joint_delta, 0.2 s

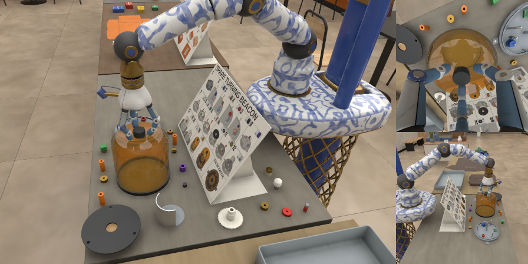R joints -28 52 -22 65 20 66 144, 626 166 187, -1 1 -100, -75 -66 0, 50, tips 0 -33 147, 28 16 147, -29 17 147. Torso joints 582. Base. Camera 635 894 722, -20 -77 -60, -97 23 4

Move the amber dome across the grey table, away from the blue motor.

R501500501500499500495490t500505500i495497500m505497500 B500500500
